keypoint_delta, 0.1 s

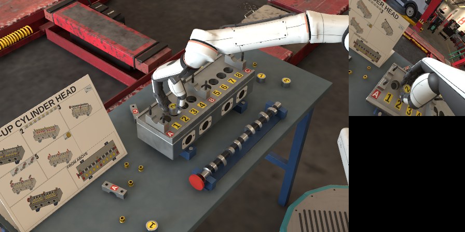R -8 1016 1126, 10 99 -8, -76 12 64, 24, tips 21 40 176, 34 82 178, 9 90 178, -14 61 79, -31 59 72. Base. Camera 1178, 0 68 73, 100 0 0

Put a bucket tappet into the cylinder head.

R499503502489502509511498490t501513497i499494498m500492497r500500500l501499500 B500500500
